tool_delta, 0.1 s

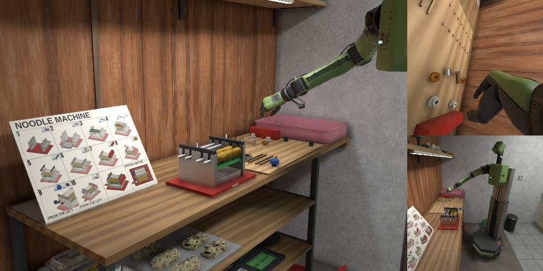R 307 321 1900, -12 67 73, -98 4 -20, 18, tips 15 24 124, 15 70 126, 6 44 74, -10 40 66. Base. Camera 469, 0 22 98, 100 0 0

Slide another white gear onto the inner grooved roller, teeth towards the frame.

R512496515501501503501t500500501i500500500m500500500r500500500 B500500500
